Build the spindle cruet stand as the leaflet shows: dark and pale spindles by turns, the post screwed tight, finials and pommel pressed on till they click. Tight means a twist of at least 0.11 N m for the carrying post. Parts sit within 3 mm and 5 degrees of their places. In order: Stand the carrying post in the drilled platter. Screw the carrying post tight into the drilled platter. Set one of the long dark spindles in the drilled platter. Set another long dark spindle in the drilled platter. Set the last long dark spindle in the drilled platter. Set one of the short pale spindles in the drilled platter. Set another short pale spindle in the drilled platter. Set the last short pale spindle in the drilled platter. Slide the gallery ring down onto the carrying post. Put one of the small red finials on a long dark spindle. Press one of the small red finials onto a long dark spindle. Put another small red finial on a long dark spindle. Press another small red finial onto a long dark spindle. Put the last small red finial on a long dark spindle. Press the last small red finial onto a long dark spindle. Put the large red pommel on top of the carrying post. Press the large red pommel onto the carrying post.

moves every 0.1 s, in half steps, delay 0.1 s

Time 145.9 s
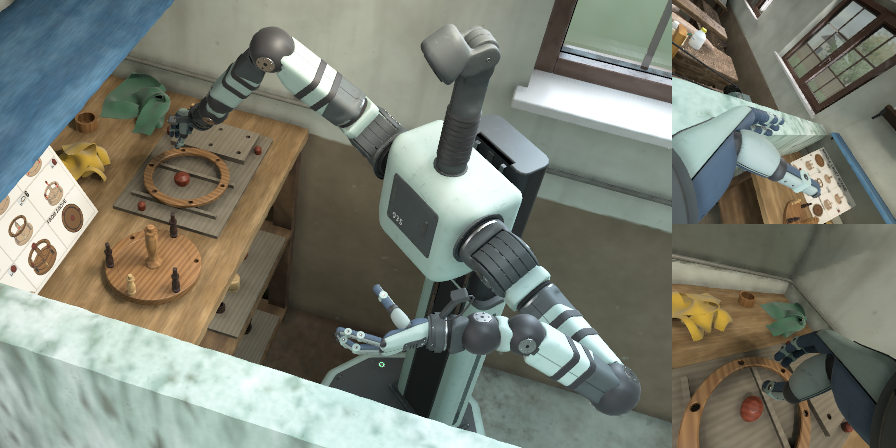C546 R437854660465593489471500596030t512518605i520560605m505561605r492534555e494753616 L539777468420490559560476576081t513510603i518411604m503411605r489410602e654808458

R513512604500508500500
R513512604
R511512600
R511512586
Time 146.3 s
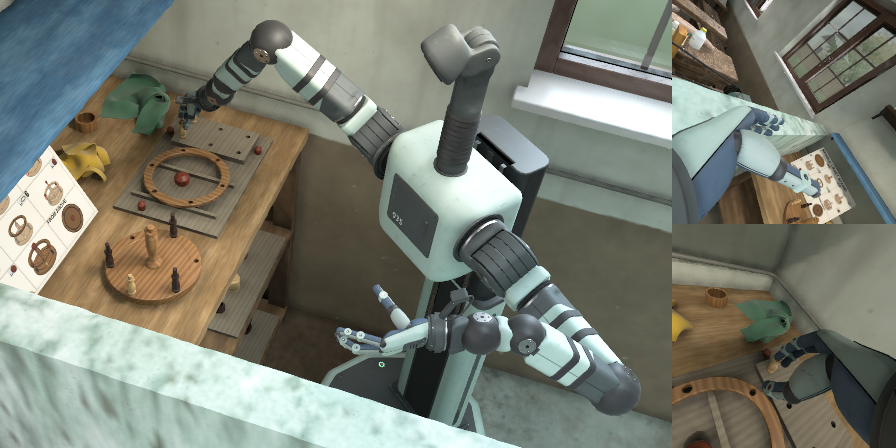C546 R439857682465593491475500597030t512518605i520560605m505561605r492534555e494758629 L539777468420490559560476576081t513510603i518411604m503411605r489410602e654808458

R509514570
R508520545
R505522524
R503514508
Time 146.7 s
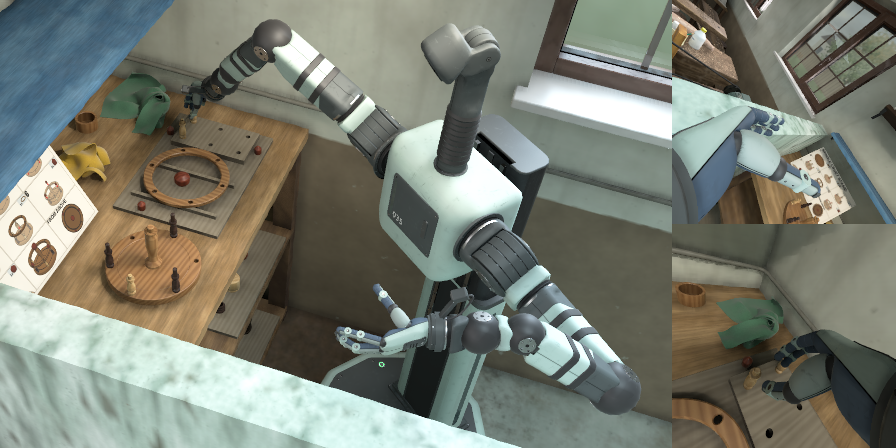C546 R440861693465593491475500597030t512518605i520560605m505561605r492534555e494764637 L539777469420490559560476576081t513510603i518411604m503411605r489410602e654808458

R501504501
hold
R503498500
hold
hold
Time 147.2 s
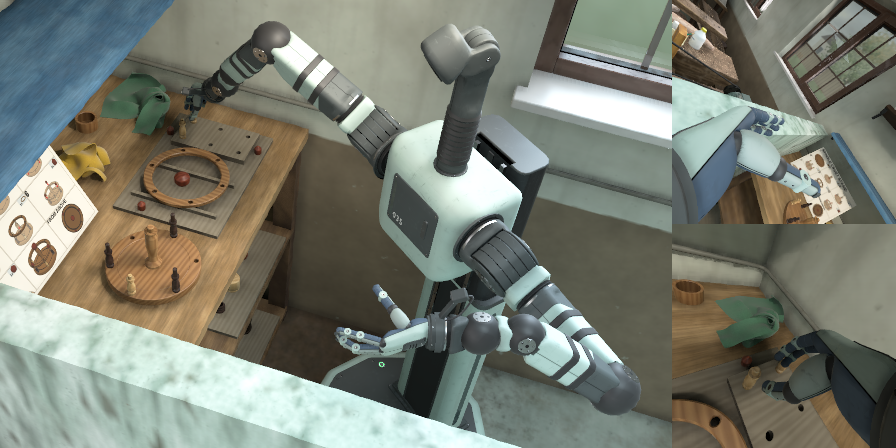C546 R440862693465593491475500597030t512518605i520560605m505561605r492534555e494765637 L539777469420490559560476576081t513510603i518411604m503411605r489410602e654808458

R503498500
R504498498
hold
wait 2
R494514497
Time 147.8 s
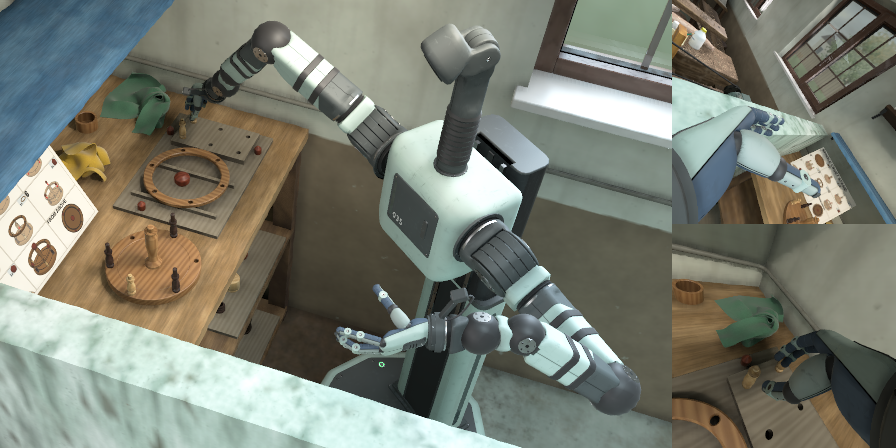C546 R441862693465593491475500597030t512518605i520560605m505561605r492534555e494765637 L539777469420490559560476576081t513510603i518411604m503411605r489410602e654808458

R488530495
R486540495
R484542496
R487538496
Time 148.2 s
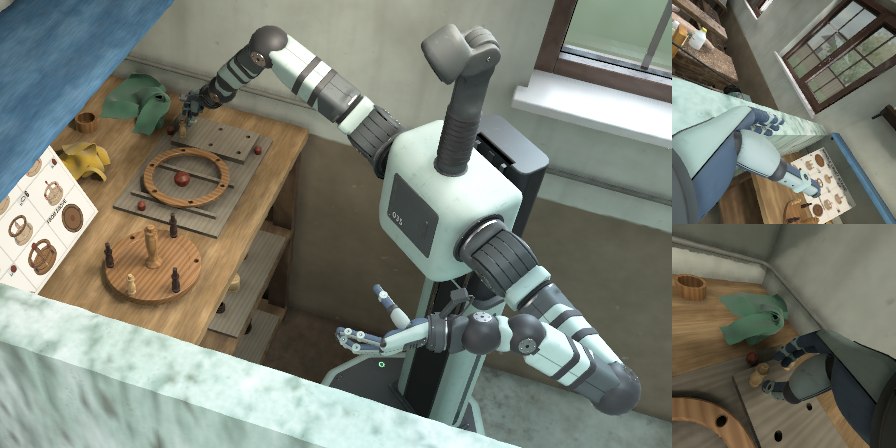C546 R438868692465593491475500597030t512518605i520560605m505561605r492534555e492771639 L539777468420490559560476576081t513510603i518411604m503411605r489410602e654808458

R490532496
R493522496
R497516497
R497508497
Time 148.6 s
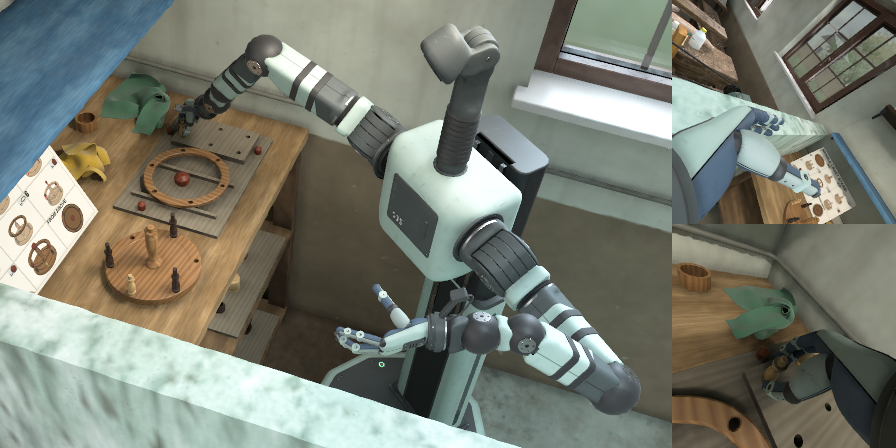C546 R435875691464593491475500597030t512518605i520560605m505561605r492534555e490776640 L539777469420490559560476576081t513510603i518411604m503411605r489410602e654808458

hold
hold
hold
R504498501t500501500
R506498500t500505499i500498499m500498499
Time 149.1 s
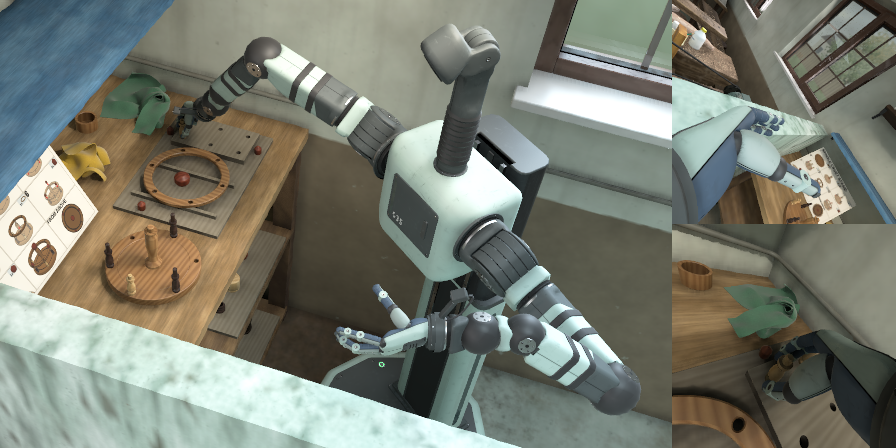C546 R435876691464593491475500597030t512518605i520560605m505561605r492534555e490777640 L539777469420490559560476576081t513510603i518411604m503411605r489410602e654808458

Rt500502500i500499500m500499500
Rt500504500i500496500m500496500
hold
Rt500504500i500496500m500496500
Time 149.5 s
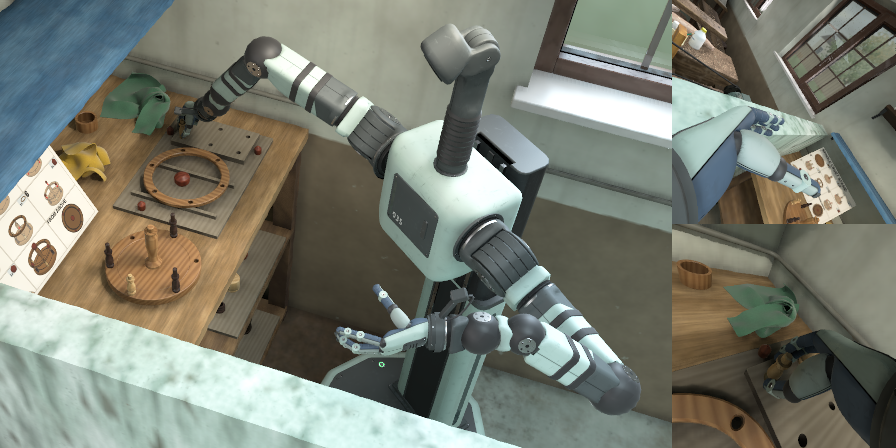C546 R435876691464593491475500597023t513522604i520557605m505558605r492534555e490777640 L539777469420490559560476576081t513510603i518411604m503411605r489410602e654808458

Rt500504500i500496500m500496500
Rt500504500i500496500m500496500
Rt500504500i500496500m500496500
Rt500502500m500496500
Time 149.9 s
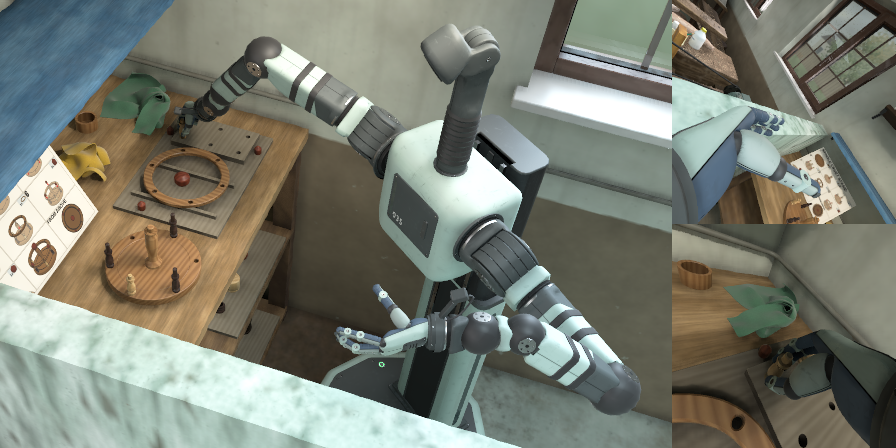C546 R435876691464593491475500597014t513526605i520553605m505553605r492534555e490777640 L539777469420490559560476576081t513510603i518411604m503411605r489410602e654808458

Rt500501500i500499500m500499500
Rt501507498i499497499m500498499
Rt501514496i499494498m500495498r500500498
Rt502518494i499492497m500493497
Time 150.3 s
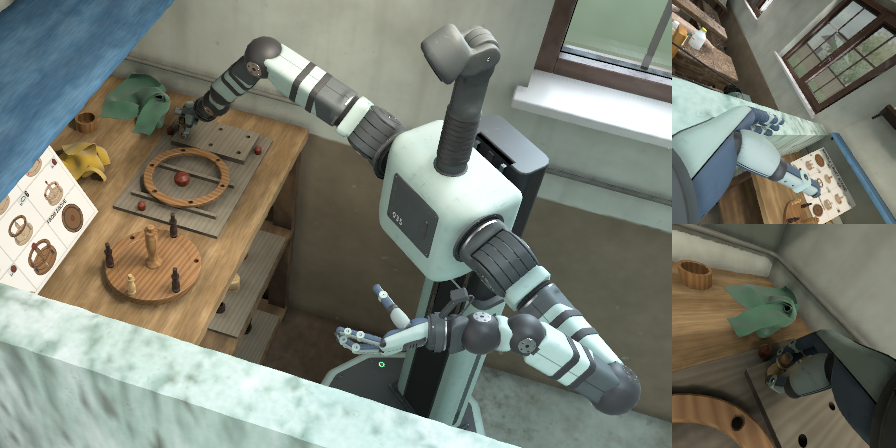C546 R435876691464593491475500597012t513527604i520552605m505552605r492534555e490777640 L539777469420490559560476576081t513510603i518411604m503411605r489410602e654808458

R501490501t501516494r500500497
R501482501t501516494i498491497m499492497
R503474500r500500498
R503472500r500500498
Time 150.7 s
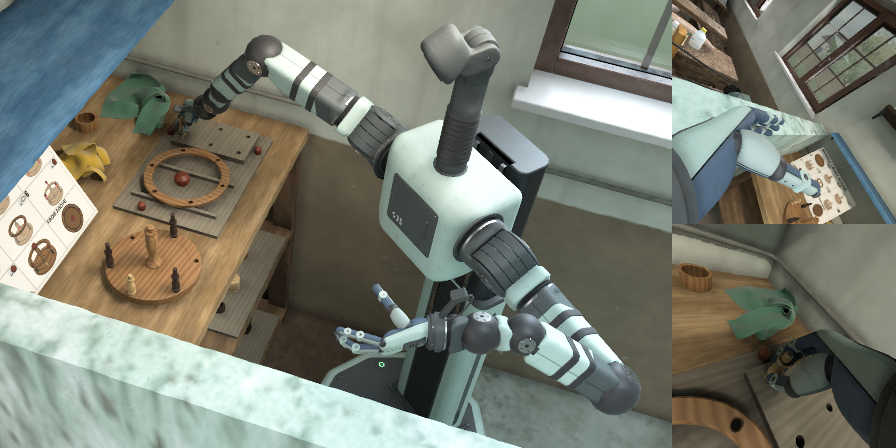C546 R435873691464593491475500597010t513529604i520552605m505552605r492534552e491774639 L539777469420490559560476576081t513510603i518411604m503411605r489410602e654808458

R503468500
R503468500r500500498
R503478500
hold
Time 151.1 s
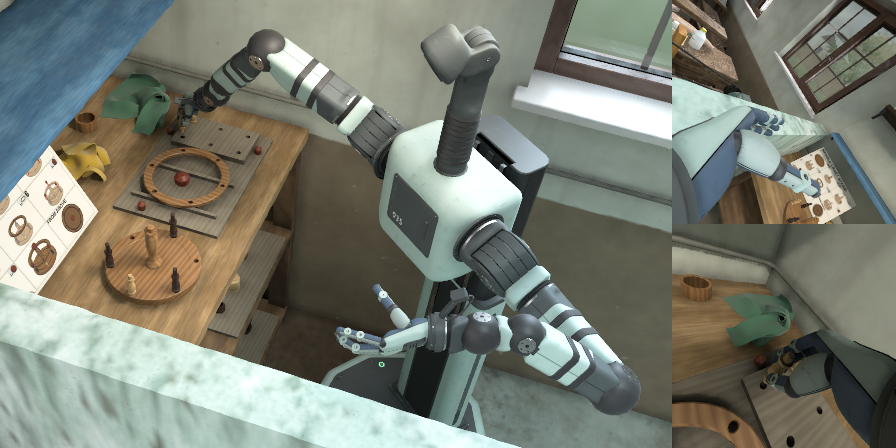C546 R435867691464593491475500597010t513529604i520552605m505552605r492534549e492770638 L539777469420490559560476576081t513510603i518411604m503411605r489410602e654808458

Rr500501498
R501498501
R501498499
R498494482500498500500
R495492461500494500500r500501499
R492488441501482501500
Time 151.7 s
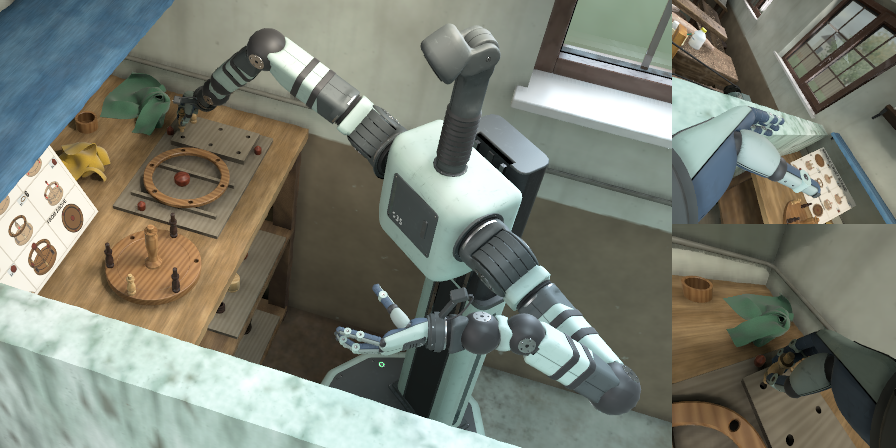C546 R435867688465593490474500597010t513529604i520552605m505552605r492535547e491768636 L539777469420490559560476576081t513510603i518411604m503411605r489410602e654808458

R488486427501472501500
R487486420500466500500
R485488416500462500500
R485492413501460499500
